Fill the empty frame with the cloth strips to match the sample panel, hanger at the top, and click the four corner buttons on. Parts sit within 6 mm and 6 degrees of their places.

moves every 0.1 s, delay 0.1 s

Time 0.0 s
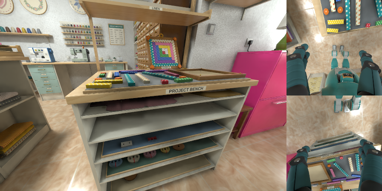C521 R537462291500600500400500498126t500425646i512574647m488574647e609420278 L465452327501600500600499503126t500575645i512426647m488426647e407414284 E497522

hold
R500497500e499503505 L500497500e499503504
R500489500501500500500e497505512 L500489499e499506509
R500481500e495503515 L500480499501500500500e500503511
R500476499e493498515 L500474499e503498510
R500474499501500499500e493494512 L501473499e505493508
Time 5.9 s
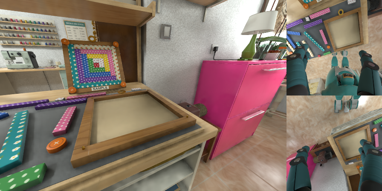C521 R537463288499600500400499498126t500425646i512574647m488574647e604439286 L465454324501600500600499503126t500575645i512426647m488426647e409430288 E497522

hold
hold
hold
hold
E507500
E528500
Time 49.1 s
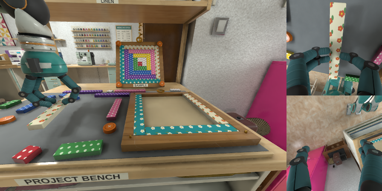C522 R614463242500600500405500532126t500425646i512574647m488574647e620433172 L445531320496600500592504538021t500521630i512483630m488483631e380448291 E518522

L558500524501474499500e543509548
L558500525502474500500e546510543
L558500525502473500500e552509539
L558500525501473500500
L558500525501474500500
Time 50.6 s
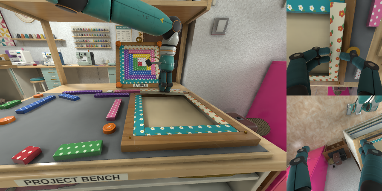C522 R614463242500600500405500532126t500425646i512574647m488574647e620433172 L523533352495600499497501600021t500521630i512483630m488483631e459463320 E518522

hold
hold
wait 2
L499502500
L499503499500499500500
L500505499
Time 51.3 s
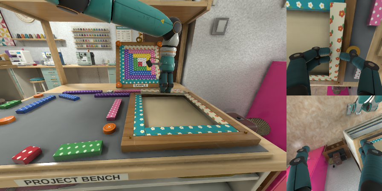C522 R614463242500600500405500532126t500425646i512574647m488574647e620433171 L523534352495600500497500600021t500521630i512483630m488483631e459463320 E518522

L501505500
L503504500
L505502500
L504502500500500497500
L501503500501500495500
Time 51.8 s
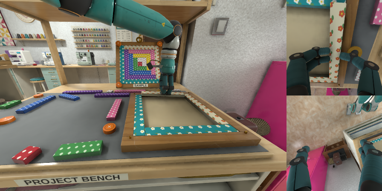C522 R614463242500600500405500532126t500425646i512574647m488574647e620433171 L524536352496600499496500600021t500521630i512483630m488483631e460464320 E518522

L499505501501500496500
L498505502
L498504502
L499503502
L499502501
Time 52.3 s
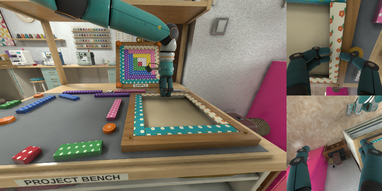C522 R614464242500600500405500532126t500425646i512574647m488574647e620433171 L524538352500600500496500600021t500521630i512483630m488483631e457466321 E518522

hold
hold
L500502501t500495498i500504499m500504499
Lt500498499i500501499m500501499
Lt500501500i500499500m500499500
Lt500503500i500498500m500498500
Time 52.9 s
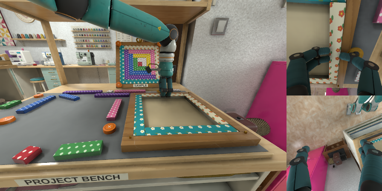C522 R614464242500600500405500532126t500425646i512574647m488574647e620433172 L524539353500600501496499600021t500521630i512482631m488482631e457466321 E518522

L499497501499500500500t500505501i500497500m500497500
L499491500t500507501i500495500m500495500
L495488501i500494499m500493499e495490501
L488490502i500495500
L471494505t500501500
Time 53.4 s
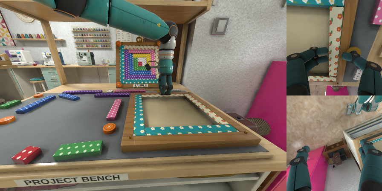C522 R614464242500600501405500532126t500425646i512574647m488574647e620433171 L521535353500600500496500600034t500527630i512476630m488476631e454463321 E518522

L455499508499500500500m500499500
L444500510t500499500
L441500510499500500500
L439500511
L440500511
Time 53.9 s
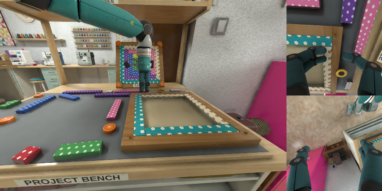C522 R614464242500600501405500532126t500425646i512574647m488574647e620433171 L495534358501600499496501600035t500527630i512475631m488475631e429460321 E518522

L439500511499500500500
L439500511498500500500
L439500510e465494487
L440500510
L439500511499500501500
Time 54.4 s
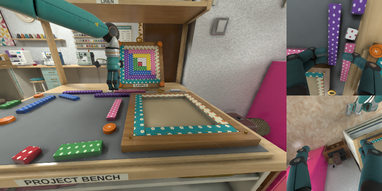C522 R614463242500600500405500532126t500425646i512574647m488574647e620433172 L458534365501600498496502600034t500526630i512475631m488475631e407458315 E518522

L439500511
L439502511499501500500
L441504510
L451506508
L465507506
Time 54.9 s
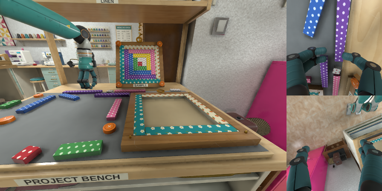C522 R614463242500600501405500532126t500425646i512574647m488574647e620433172 L427536371501600496497504600034t500526630i512475631m488475631e396459308 E518522

L480506504
L491504502
L497502501
hold
hold
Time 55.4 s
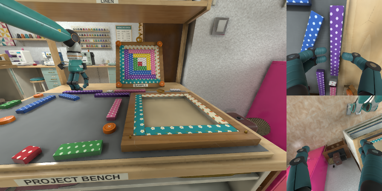C522 R614463242500600500405500532126t500425646i512574647m488574647e620433172 L421537373501600496497504600034t500526630i512475631m488475631e395460307 E518522

hold
hold
L500505501499498500500
L499510501499497500500
L499510501
L499505501
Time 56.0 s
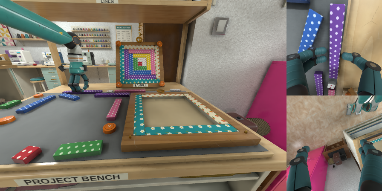C522 R614463242500600500405500532126t500425646i512574647m488574647e620433172 L421541373501600495494505600034t500526630i512475631m488475631e396461308 E518522

L500502500
hold
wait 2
Lt500495500i500505500m500505500
L500501500
Li500505500m500505500
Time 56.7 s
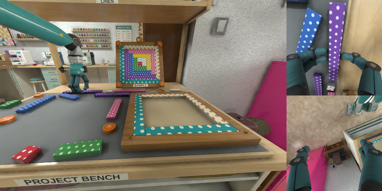C522 R614463242500600500405500532126t500425646i512574647m488574647e620433172 L421541373501600495494505600031t500524630i512477631m488477631e396462308 E518522

Lt500497500i500505500m500505500
Li500505500m500505500
Lt500502500i500501500m500501500
Lt500500498i500501499m500501499
Lt500498497i500502498m500502498
Lt500496497i500503498m500503498
Lt500498499i500502499m500501499
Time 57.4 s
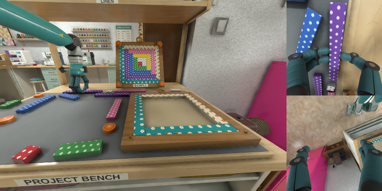C522 R614463242500600500405500532126t500425646i512574647m488574647e620433172 L421541373501600496494505600023t500521628i512482630m488482630e396462308 E518522

Lt500497500i500503500m500502500
hold
L500500500
L500496500i500503499m500503500
L501490499
L505484497500503500500t500497499i500503499m500503499
L512480494500507500500e499485498
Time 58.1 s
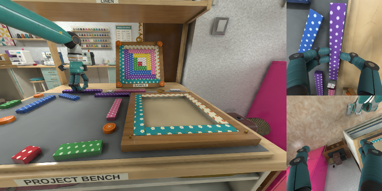C522 R614463242500600500405500532126t500425646i512574647m488574647e620433172 L422537372501600495496505600021t500521629i512483631m488483631e395460308 E518522

L528481485500515501500t500495498i500504498m500504498e499484497
L543485477501523501500
L552492472501528501500
L556497469501530500500
L557500468500531500500
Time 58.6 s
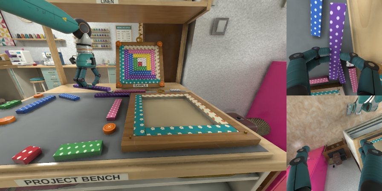C522 R614464242500600500405500532126t500425646i512574647m488574647e620433172 L444531359498600498538503592021t500521629i512483631m488483631e396455308 E518522

L558500469500531500500
L558500469501532500500e523499514
L557500468501532500500
L557499468501531499500
L557500468501531499500
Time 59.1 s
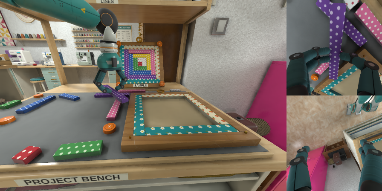C522 R614463242500600500405500532126t500425646i512574647m488574647e620433172 L476531341497600502584501554021t500521630i512483631m488483631e409455315 E518522

L557500468501531499500
L555500470501529499500
L545503475500524499500e536503510
L532506482500518499500
L519506489500511499500
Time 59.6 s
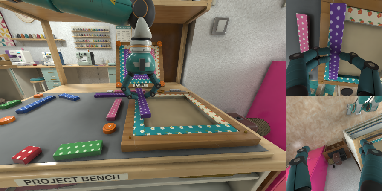C522 R614463242500600500405500532126t500425646i512574647m488574647e620433172 L501532326500600504600500508021t500521630i512483631m488483631e429458321 E518522

L509504495500505499500
hold
hold
L500500500
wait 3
L500501500
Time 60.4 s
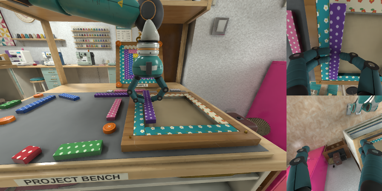C522 R614463242500600500405500532126t500425646i512574647m488574647e620433172 L504533325501600504600499503021t500521630i512483631m488483631e431459322 E518522

L501503500500499501500
L501505500
L500505499
L500504497t500494498i500505498m500505498
L500502495
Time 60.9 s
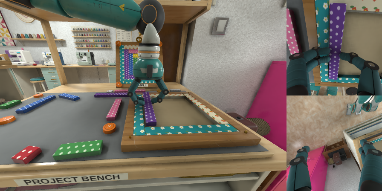C522 R614463242500600500405500532126t500425646i512574647m488574647e620433172 L504535324500600505600500504021t500521630i512483631m488483631e432460322 E518522

L500502496498500500500
L500504498495500499500
L499506499
L499506500498501500500
L498504500
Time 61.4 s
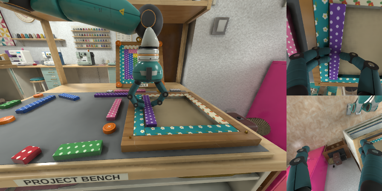C522 R614463242500600500405500532126t500425646i512574647m488574647e620433172 L504538324500600500600500504021t500521630i512483631m488483631e431462322 E518522

L498503500
hold
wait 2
L500501500t500497499i500502499m500502499
Lt500499500i500501500m500501500
Lt500502500i500498500m500498500
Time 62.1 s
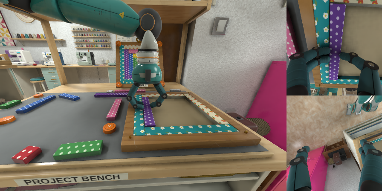C522 R614463242500600500405500532126t500425646i512574647m488574647e620433172 L503539324500600500600500504021t500521631i512483631m488483631e431463322 E518522

Lt500503500i500497500m500497500
L500495501t500505500i500495500m500495500
L500490501500499500500t500506499i500492500m500493500
L497488503500496500500t500503499m500494500
L493490506500492500500i500496500
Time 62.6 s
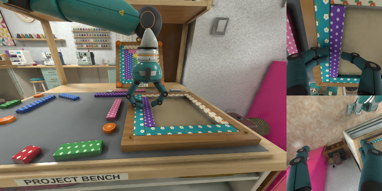C522 R614463242500600500405500532126t500425646i512574647m488574647e620433172 L503536324500600500600500505032t500526630i512477631m488478631e430461321 E518522

L484495514500483501500
L476499522500474501500
L470500528500468501500e479495495
L468500530500465501500e479494494
L467500530499464501500
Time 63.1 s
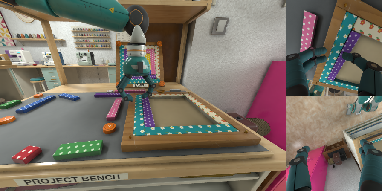C522 R614463242500600500405500532126t500425646i512574647m488574647e620433172 L492534335499600499588501547035t500527630i512475631m488475631e420458319 E518522

L467500530499464501500
L467501530500464501500
L467500530500464501500
L467501530499464501500
L468504529499465500500
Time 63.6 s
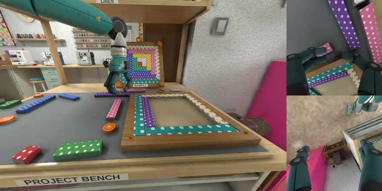C522 R614463242500600500405500532126t500425646i512574647m488574647e620433171 L474534352499600497538503593035t500527630i512475631m488475631e411459316 E518522

L474506524500471500500
L481507517500480500500
L489506510500488501500
L495504505500494501500
hold
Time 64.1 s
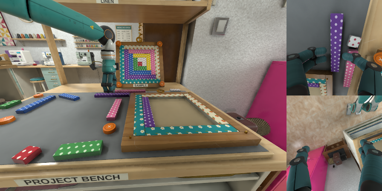C522 R614463242500600500405500532126t500425646i512574647m488574647e620433172 L463537362500600495497505600035t500527630i512475631m488475631e410461316 E518522

L499501500
hold
hold
hold
L500505500
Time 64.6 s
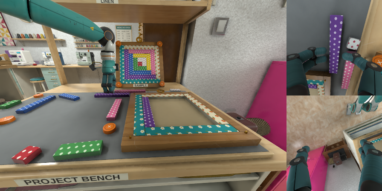C522 R614463242500600500405500532126t500425646i512574647m488574647e620433172 L463538362500600495496505600035t500527630i512475631m488475631e409461316 E518522

L499510500501501499500
L499509500
L500505500
hold
hold
hold
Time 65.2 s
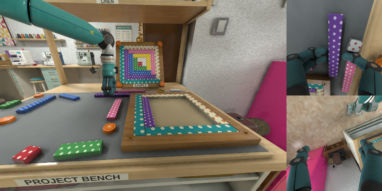C522 R614463242500600500405500532126t500425646i512574647m488574647e620433172 L463541362501600496497504600035t500526629i512475631m488475631e409462316 E518522

L500502500t500493500i500505500m500505500
L500503499
Li500505500m500505500
L500502499499500500500i500505500m500505500
Li500505500m500505500
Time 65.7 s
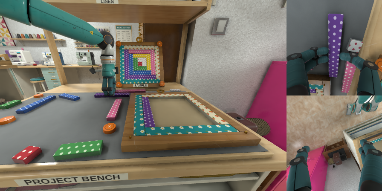C522 R614463242500600500405500532126t500425646i512574647m488574647e620433172 L462541362501600497497503600023t500520629i512480631m488480631e409463316 E518522

Lt500498500i500501500
Lt500501499i500501499m500501499
Lt500499499i500502499m500502499
hold
Lt500497499i500503499m500503499
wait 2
L501496500e501494500
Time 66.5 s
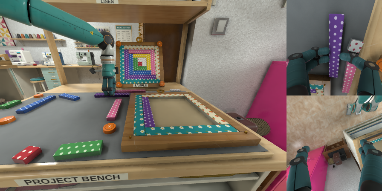C522 R614463242500600500405500532126t500425646i512574647m488574647e620433172 L462541362501600496497504600022t500521628i512482630m488482630e409463316 E518522

L501490500
L500484501
L500481500
L504482497t500496499i500504499m500504499
L510486491t500495499
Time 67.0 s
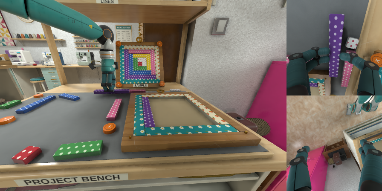C522 R614463242500600500405500532126t500425646i512574647m488574647e620433172 L463533361501600496497504600021t500521629i512482630m488482630e409458315 E518522

L522489482500500501500t500495498
L534490472t500494497i500505498m500505498
L541494465501500501500t500494497
L545498462501500501500
L546500461500500501500e526497509
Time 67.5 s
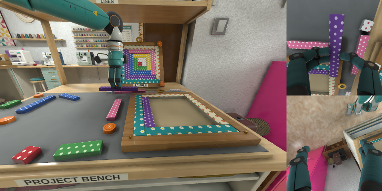C522 R614463242500600500405500532126t500425646i512574647m488574647e620433172 L479529348499600497497503600021t500521629i512482631m488482631e415456317 E518522

L545500462500500501500
L545500462501500501500
L545500462501500501500
L546500461500500501500
L545501462500499501500
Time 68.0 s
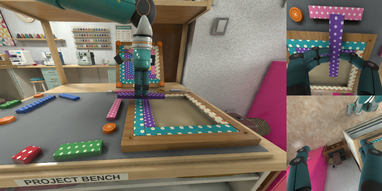C522 R614463242500600500405500532126t500425646i512574647m488574647e620433172 L506529324497600499497501600021t500521630i512482631m488482631e435456322 E518522

L545503461500500501500e550499501
L544505463500500501500e550500498
L535507470e540506497
L526508478500500500500
L515506487
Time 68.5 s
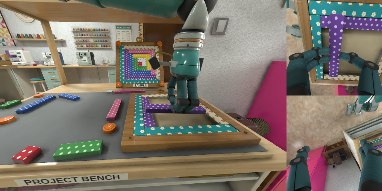C522 R614463242500600500405500532126t500425646i512574647m488574647e620433172 L525532307494600499496501600021t500521630i512482631m488482631e458458321 E518522

L507503493
L502502498500500500500
hold
hold
hold
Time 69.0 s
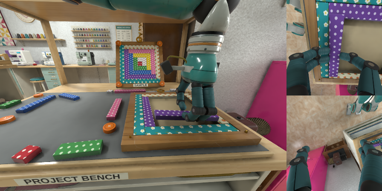C522 R614463242500600500405500532126t500425646i512574647m488574647e620433172 L528533304494600499496500600021t500521630i512482631m488482631e460458320 E518522

hold
L500502499
L499504499501499500500
L499506499
L501506500
L503504500
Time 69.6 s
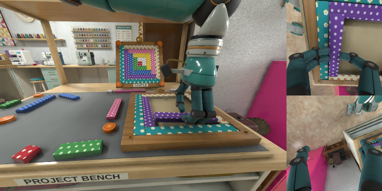C522 R614463242500600500405500532126t500425646i512574647m488574647e620433172 L528535304494600500495500600021t500521630i512482631m488482631e461460320 E518522

L505501500500500499500
L504502501500500496500
L501504500500500494500
L500505499500500495500
L500505499
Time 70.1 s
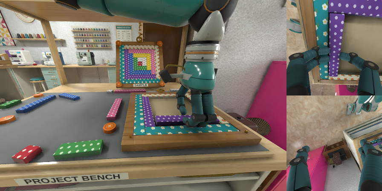C522 R614463242500600500405500532126t500425646i512574647m488574647e620433172 L529537304501600500495500600021t500521630i512482631m488482631e458461321 E518522

L500504498
L500503498
L500502498
hold
hold
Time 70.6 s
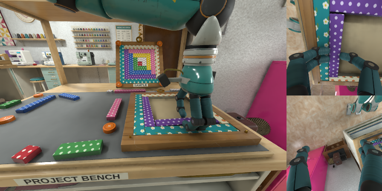C522 R614463242500600500405500532126t500425646i512574647m488574647e620433172 L529538303501600500495500600021t500521630i512482631m488482631e458462321 E518522

hold
Lt500497498i500502499m500502499
L500501500t500500499i500501500m500501500
Lt500502500i500498500m500498500
L499500500t500503500i500497500m500497500
L499495500t500504500i500495500m500495500
L500490501t500505500i500493500m500493500
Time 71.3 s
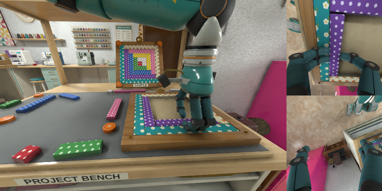C522 R614463242500600500405500532126t500425646i512574647m488574647e620433172 L529538303501600500495500600026t500523629i512480631m488480631e458462321 E518522

L498488505
L493490510t500502500
L485494523
L477498536
L471501545499500500500
